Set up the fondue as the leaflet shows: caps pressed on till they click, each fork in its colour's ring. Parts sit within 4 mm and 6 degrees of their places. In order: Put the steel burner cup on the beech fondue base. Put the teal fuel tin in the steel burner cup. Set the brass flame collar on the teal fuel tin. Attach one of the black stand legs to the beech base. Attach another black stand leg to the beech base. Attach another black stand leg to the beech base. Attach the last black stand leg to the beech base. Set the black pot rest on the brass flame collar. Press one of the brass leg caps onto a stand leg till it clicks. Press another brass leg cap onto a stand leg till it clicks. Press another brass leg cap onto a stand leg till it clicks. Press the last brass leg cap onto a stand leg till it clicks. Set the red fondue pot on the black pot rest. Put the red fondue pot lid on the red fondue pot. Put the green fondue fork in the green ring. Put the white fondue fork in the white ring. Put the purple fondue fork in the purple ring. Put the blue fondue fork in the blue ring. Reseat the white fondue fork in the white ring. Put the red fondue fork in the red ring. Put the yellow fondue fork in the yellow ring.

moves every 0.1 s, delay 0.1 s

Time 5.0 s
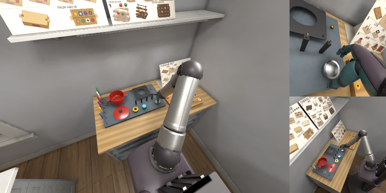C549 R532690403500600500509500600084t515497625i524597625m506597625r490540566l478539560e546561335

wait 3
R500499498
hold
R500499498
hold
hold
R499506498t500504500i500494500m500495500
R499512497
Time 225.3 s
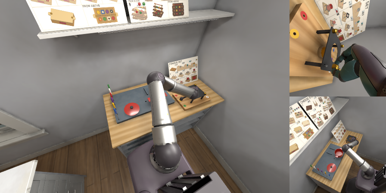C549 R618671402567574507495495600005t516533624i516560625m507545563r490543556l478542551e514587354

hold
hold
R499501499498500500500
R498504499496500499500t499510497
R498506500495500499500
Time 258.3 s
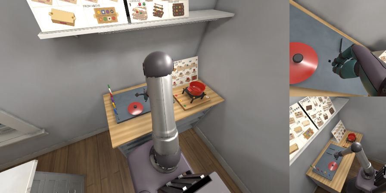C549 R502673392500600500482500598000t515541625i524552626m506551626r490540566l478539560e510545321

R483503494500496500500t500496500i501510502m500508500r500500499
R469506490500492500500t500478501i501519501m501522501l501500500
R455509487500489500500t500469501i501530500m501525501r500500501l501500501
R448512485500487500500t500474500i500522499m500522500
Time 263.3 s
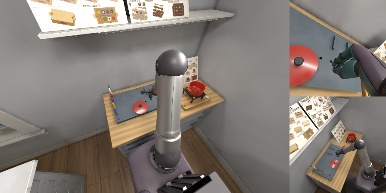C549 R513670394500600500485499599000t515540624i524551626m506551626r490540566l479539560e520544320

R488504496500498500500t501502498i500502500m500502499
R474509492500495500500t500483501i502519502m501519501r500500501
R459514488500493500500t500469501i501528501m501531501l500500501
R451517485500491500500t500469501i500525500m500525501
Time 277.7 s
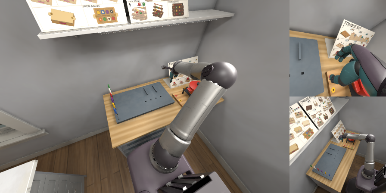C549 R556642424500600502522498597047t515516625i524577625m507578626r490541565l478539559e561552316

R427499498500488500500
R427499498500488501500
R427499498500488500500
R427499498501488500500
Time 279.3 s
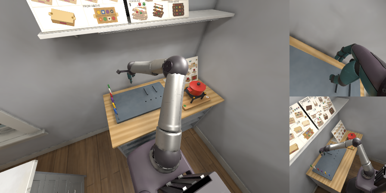C549 R463643424498600504470496595047t515516625i524577625m507578626r490541565l478539559e530556334

R428504498501488500500
R428505498501488500500
R428506498501488500500
R429509498501489501500
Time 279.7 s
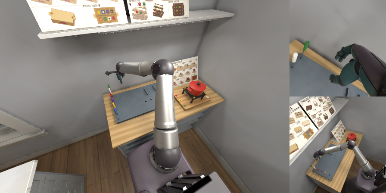C549 R440645423498600504458496590047t515516625i524577625m507578626r490541565l478539559e519563341

R431511498501489501500
R438514499501490501500e462538516
R449518499501491500500
R464518499500494500500
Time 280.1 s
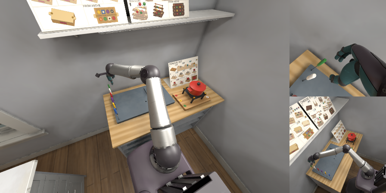C549 R418649423497600504447495585047t515516625i524577625m507578626r490541565l478539559e506573346

R480512499
hold
hold
hold
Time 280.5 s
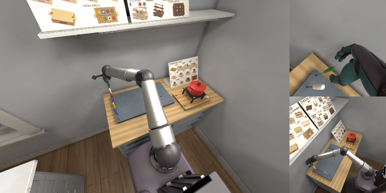C549 R411653423498600504444495583047t515516625i524577625m507578626r490541565l478539559e500580348

hold
hold
hold
R503499500
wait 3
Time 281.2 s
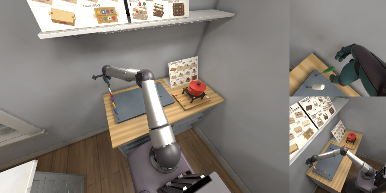C549 R411653423497600504444495583047t515516625i524577625m507578626r490541565l478539559e500580348

hold
R502508499t500505500i500495500m500494500
R502516498501500501500
R502522498t500505500i500495500m500494500
R502522498t500505500i500495500m500494500
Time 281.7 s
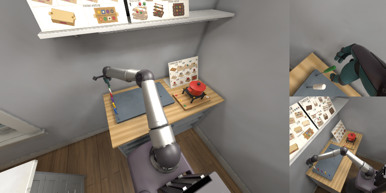C549 R411656423497600504444495583038t515520625i524573625m507573626r490541565l478539559e500581348

R502515498t500505500i500495500m500494500
R502508499t500505500i500495500m500494500
Rt500505500i500495500m500494500
Rt500505500i500495500m500494500
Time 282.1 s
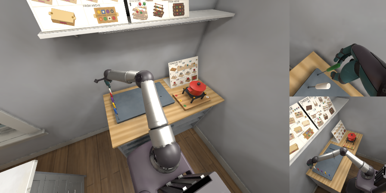C549 R412661423497600505444494582026t515525625i524567625m507566626r490541565l478539559e499582349

Rt500505500i500495500m500494500
Rt500505500i500495500m500494500
Rt500505500i500495500m500494500
Rt500505500i500495500m500494500
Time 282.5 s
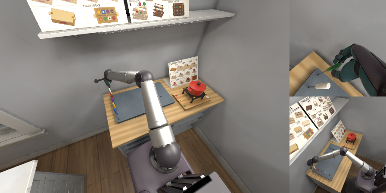C549 R412661423497600505444494583014t515531625i524561625m507558626r490541565l478539559e499582349

R501499499t500506500i500495500m500494500
Rt500506500i500495500m500495499
Rt500503499i500498500m500498499
Rt500507497i499497498m499497498
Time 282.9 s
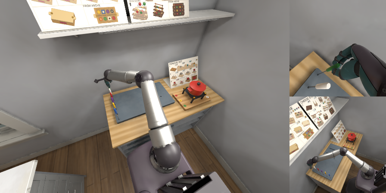C549 R412661423497600505444494583005t515535625i524557626m507553626r490541565l478539559e499582349

Rt501511495i498495497m499496497r500500497l501501497
Rt501513495i498494497m499495497
Rt501511497i499493498m500496498r500500497
Ri499492497m500498499r500500497l501501498
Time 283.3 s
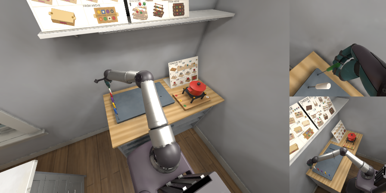C549 R412661423497600505444494583002t515537624i524558625m506550624r490541563l479540557e499582349

Rr500498499l500500498
Ri498494498m500499500r500498499
Rr500498499
Rr500499498
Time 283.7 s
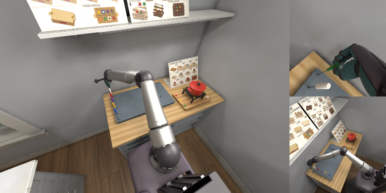C549 R412661423497600505444494583002t515538624i524558625m506550624r490539561l479540555e499582349

Rt502509497
Rr500499498
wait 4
R502491499
R502482499
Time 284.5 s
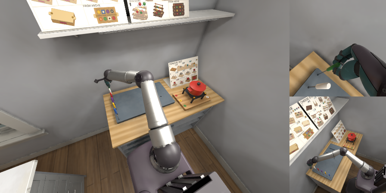C549 R412661423497600505444494583002t515538624i524559626m506550625r490538559l479540554e499582349

R502474499
R504472499
R515472497500502500500
R530473495500505500500e522475493
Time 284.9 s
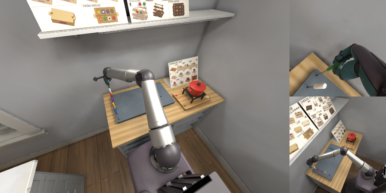C549 R412655423497600505444494582002t515538624i524559626m506550625r490538559l479540554e500579348

R548476492500509500500e532465487
R562480489500511500500e537460482
R571485487499513499500e538458477
R575489487499514499500
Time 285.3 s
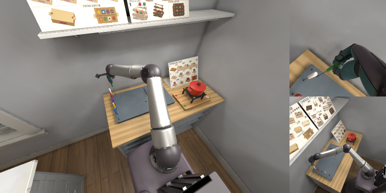C549 R424647421497600506450494587002t515538624i524559626m506550624r490538559l479540554e509569344

R576491487499514499500
R576493487500514500500
R576494487500514500500
R576495486500514500500e527472469
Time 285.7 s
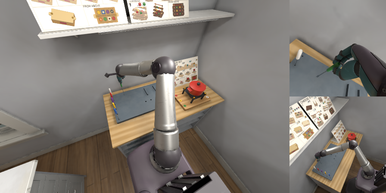C549 R447644417498600506464494593002t515538624i524559626m506550624r490538559l479540554e520556335

R576496486499514499500
R576496486499514499500
R576497487499514499500
R576497487500514500500
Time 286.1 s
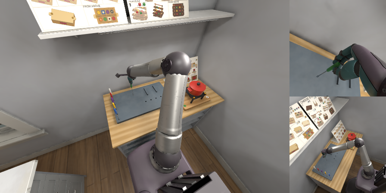C549 R471643413499600506479494598002t515538624i524559626m506550624r490538559l479540554e528547324

R576498487500514500500
R575498487500514500500e516487472
R575498486499514499500e516489475
R576499486499514499500e516491476
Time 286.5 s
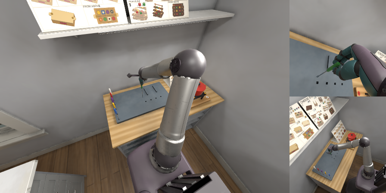C549 R495642410500600506494494600001t515538624i524559626m506550624r490538559l479540554e533541315

R576499486500514499500e514492478
R576499487500514500500
R575499487500514500500
R575500487500514499500
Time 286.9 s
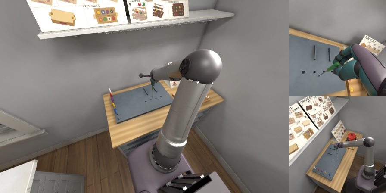C549 R519642406501600505510494599001t515538624i524560626m506549624r490538559l479540554e537538307

R575500487500514499500
R576501486500514499500
R576501486500515500500
R576502486500514500500
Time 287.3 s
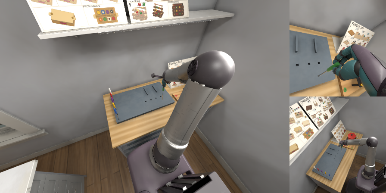C549 R543642402503600505525494597001t515538624i524560626m506549624r490538559l479540554e541537303

R575502486500514500500e521504494
R575504486500514499500e523506496
R575505486500514499500e524507498
R574506487500514499500e523509500
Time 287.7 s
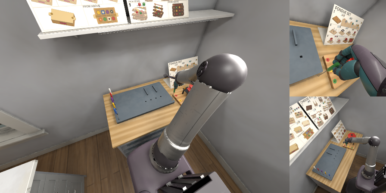C549 R567643398503600504540495592001t515538624i524560626m506549624r490538559l479540554e547538300

R572509487500514499500e523510503
R568512488500513500500e522512506
R555518489500511500500e518512511
R540520492500508500500e512511514
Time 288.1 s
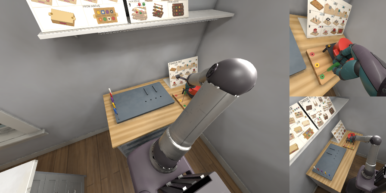C549 R590646395504600504553495585001t515538624i524560626m506549624r490538559l479540554e555541301

R523516495
R511509497
R504503498
hold
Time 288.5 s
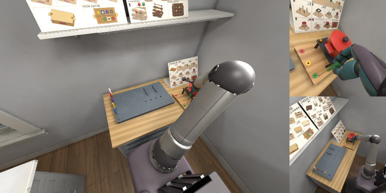C549 R600652393504600503559495581001t515538624i524560626m506549624r490538559l479540554e558544304

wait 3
R499499499
R498499499
hold
hold
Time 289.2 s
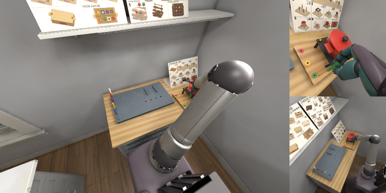C549 R601652393505600503559495581001t515538624i524560626m506549624r490538559l479540554e558545305

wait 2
R498500499
R497501501
R495502502
R494503503
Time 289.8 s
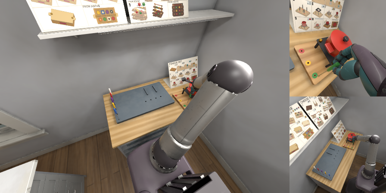C549 R600652393505600503559495581001t515538624i524560626m506549624r490538559l479540554e558544305

R494503503
R494503503
R495503502
R496504502
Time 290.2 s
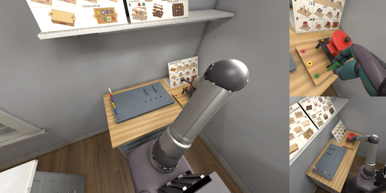C549 R599653394505600503559495581001t515538624i524560626m506549624r490538559l479540554e556545307

R498505500
R499505499
R500505499
R501504498501500500500
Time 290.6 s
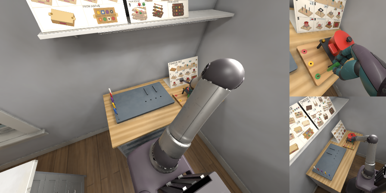C549 R598655395504600503559495581001t515538624i524560626m506549624r490538559l479540554e555545309

R501504497502500501500
R502504496503500501500
R503504495503500502500
R503504495503500502500
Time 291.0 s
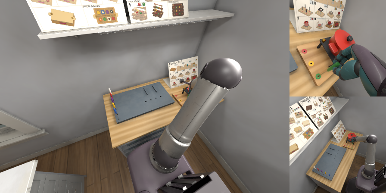C549 R598657394504600505559494581001t515538624i524560626m506549624r490538559l479540554e555546310

R504504494504500502500
R504504494504500502500
R504504495504500502500
R503504496503500502500
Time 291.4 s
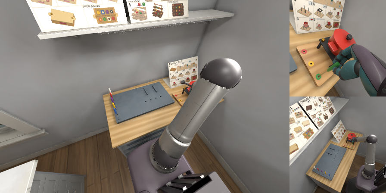C549 R599658393502600508559492580001t515539624i524560626m506549624r490538559l479540554e555546310

R503505496
R501505497
R500505498501500500500
R500504499
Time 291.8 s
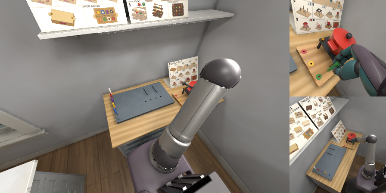C549 R600660392500599511559491580001t515539624i524560626m506549624r490538559l479540554e555546311

R500504499
R500499499
hold
hold
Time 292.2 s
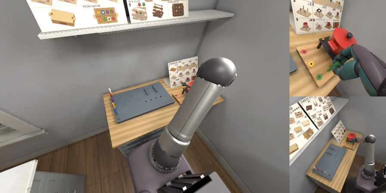C549 R600661393500599512559490580001t515539623i524560626m506549624r490538559l479540554e554547313

hold
R499499499
hold
Rt500501500i500502500m500504501
Rt500501500m501503500
Rt500500499i499503500
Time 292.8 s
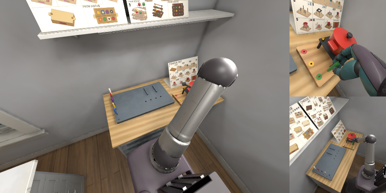C549 R600660392500599511559491580001t515539624i524561626m506550624r490538559l479540554e554547313

Rt500499500i499503500m501503500
hold
Rt500500501i500502500
Rt500501500i500502500m499503500
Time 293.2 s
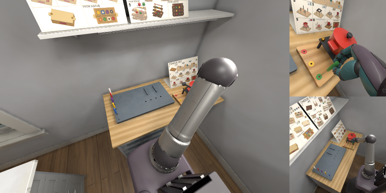C549 R600660392500599511559491580006t515538623i523565626m507553624r490538559l479540554e554547313

Ri499503500
Rm499503500
Ri499503500m499503500
Ri499503500
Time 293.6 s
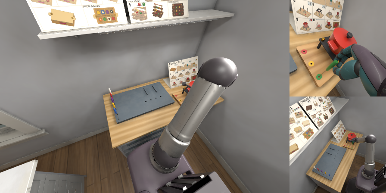C549 R600660392500599511559491580008t515539623i522568626m506556624r490538559l479540554e554547313

Rm499503500
Ri499502500
Ri499502500m499503500
Ri499502499
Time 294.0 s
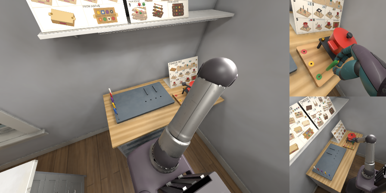C549 R600660392500599511559491580011t515539623i521571626m505560624r490538559l479540554e554546313

Rt500494501i500502500m500503500
Ri500502500m500503500
Rt500494501i500502500m500503500
Rt500494500i500502499m500503500
